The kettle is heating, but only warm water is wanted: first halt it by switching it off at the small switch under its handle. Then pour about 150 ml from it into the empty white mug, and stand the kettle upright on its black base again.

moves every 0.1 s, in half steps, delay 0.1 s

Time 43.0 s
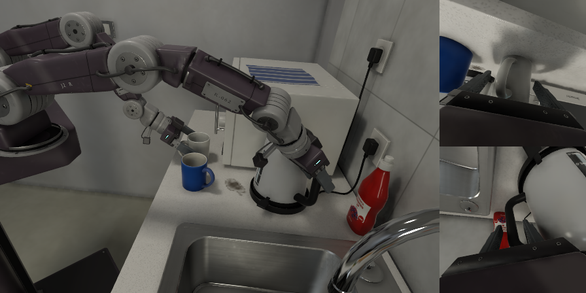C530 R570594375562576521461506592053e466526367 L493617443583556501499500600110e405523443

R484484497 L480484501
R474470495 L470476500
R465456490 L458466500
R459446488 L448460499
R455440487 L444454501
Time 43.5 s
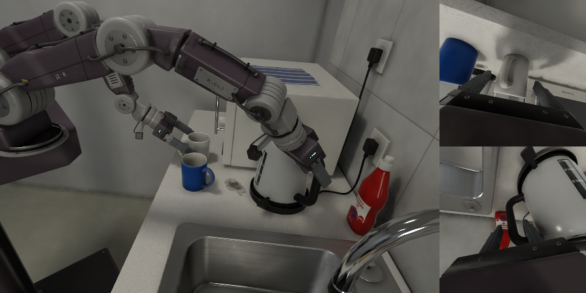C530 R564586373561576521461506592053e462514366 L484610443583556501499500600110e401514443

R457438486 L446450501
R459436486 L448448499
R463438488 L452450499
R470452492 L462460500
R480468495 L474474501
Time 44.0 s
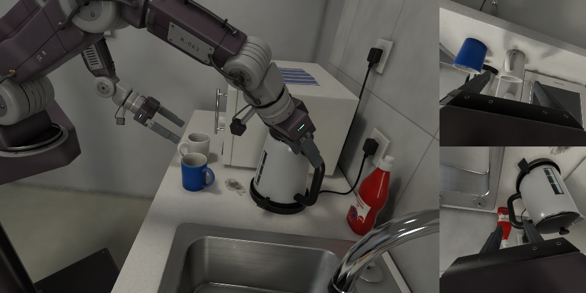C530 R555571369562576521461506592053e452500365 L472598443583556501499500600110e392500443

R490484497 L488486499
R496494500 L496494500
hold
hold
hold
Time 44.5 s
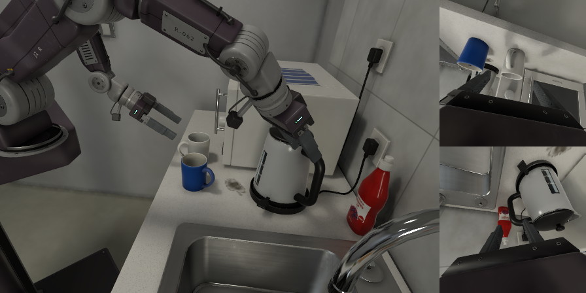C530 R554569369561576521461506592053e451499365 L471597443583556501499500600110e391499443

hold
hold
R498496500 L500500500
hold
hold
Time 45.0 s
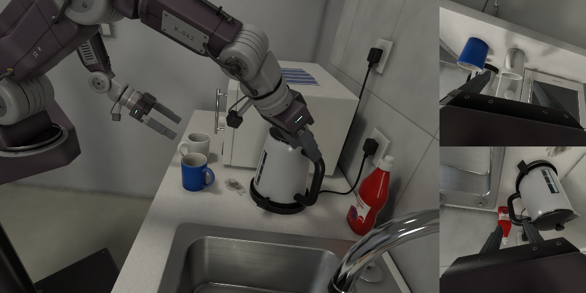C530 R554569369561576521461506592053e451499365 L471597443583556501499500600110e391499443

hold
hold
hold
hold
hold
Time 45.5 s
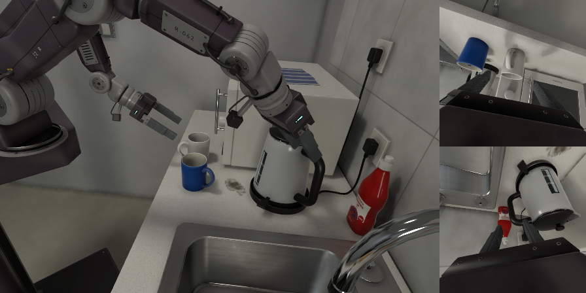C530 R554569369561576521461506592053e451499365 L471597443583556501499500600110e391499443

hold
hold
hold
hold
hold
